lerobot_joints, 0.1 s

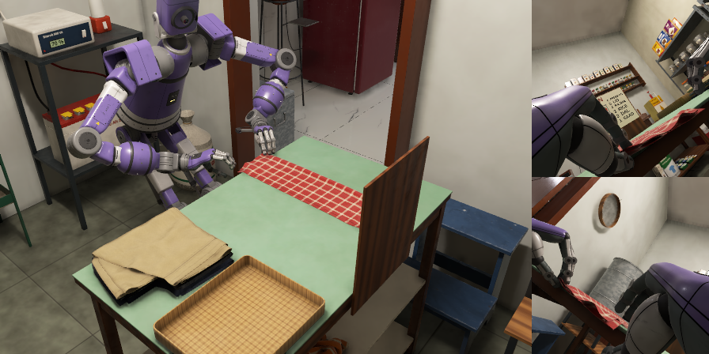R joints 53 64 -77 123 -89 -40 131, 430 -94 800, 67 47 -58, 47 34 82, 44, tips 15 17 124, 21 77 125, 4 76 125, -13 77 121. L joints 94 55 -118 120 -73 -57 130, 470 68 811, 68 -46 -57, -47 33 -82, 1, tips 15 -35 125, 21 -52 126, 4 -50 126, -12 -47 122. Torso joints 350. Base. Camera 1571 -1169 1766, -56 63 -54, 75 66 -2
{"right_j1.pos": 53.0, "right_j2.pos": 64.0, "right_j3.pos": -77.0, "right_j4.pos": 122.5, "right_j5.pos": -89.2, "right_j6.pos": -40.0, "right_j7.pos": 131.2, "right_grip.pos": 46, "right_thumb_x.pos": 15.2, "right_thumb_y.pos": 17.5, "right_thumb_z.pos": 124.3, "right_index_x.pos": 21.0, "right_index_y.pos": 76.5, "right_index_z.pos": 125.4, "right_middle_x.pos": 3.6, "right_middle_y.pos": 76.5, "right_middle_z.pos": 125.0, "right_ring_x.pos": -12.6, "right_ring_y.pos": 76.6, "right_ring_z.pos": 121.5, "left_j1.pos": 93.8, "left_j2.pos": 55.3, "left_j3.pos": -118.4, "left_j4.pos": 119.9, "left_j5.pos": -73.2, "left_j6.pos": -56.6, "left_j7.pos": 130.3, "left_grip.pos": 1, "left_thumb_x.pos": 14.6, "left_thumb_y.pos": -35.0, "left_thumb_z.pos": 125.4, "left_index_x.pos": 21.4, "left_index_y.pos": -52.3, "left_index_z.pos": 125.6, "left_middle_x.pos": 3.6, "left_middle_y.pos": -50.2, "left_middle_z.pos": 125.9, "left_ring_x.pos": -12.3, "left_ring_y.pos": -47.3, "left_ring_z.pos": 121.8, "t1.pos": 349.7, "forward.pos": 0.0, "left.pos": 0.0, "turn_left.pos": 0.0}

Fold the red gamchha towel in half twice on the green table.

{"right_j1.pos": 53.0, "right_j2.pos": 64.0, "right_j3.pos": -77.0, "right_j4.pos": 122.5, "right_j5.pos": -89.2, "right_j6.pos": -40.0, "right_j7.pos": 131.2, "right_grip.pos": 46, "right_thumb_x.pos": 15.3, "right_thumb_y.pos": 16.8, "right_thumb_z.pos": 124.3, "right_index_x.pos": 21.1, "right_index_y.pos": 77.0, "right_index_z.pos": 125.5, "right_middle_x.pos": 3.6, "right_middle_y.pos": 76.5, "right_middle_z.pos": 124.9, "right_ring_x.pos": -12.5, "right_ring_y.pos": 76.6, "right_ring_z.pos": 121.5, "left_j1.pos": 93.8, "left_j2.pos": 55.3, "left_j3.pos": -118.5, "left_j4.pos": 119.9, "left_j5.pos": -73.2, "left_j6.pos": -56.6, "left_j7.pos": 130.3, "left_grip.pos": 0, "left_thumb_x.pos": 17.6, "left_thumb_y.pos": -67.0, "left_thumb_z.pos": 112.4, "left_index_x.pos": 19.4, "left_index_y.pos": -35.3, "left_index_z.pos": 118.6, "left_middle_x.pos": 4.6, "left_middle_y.pos": -43.2, "left_middle_z.pos": 120.9, "left_ring_x.pos": -12.3, "left_ring_y.pos": -47.7, "left_ring_z.pos": 121.7, "t1.pos": 349.7, "forward.pos": 0.2, "left.pos": 0.0, "turn_left.pos": 0.0}
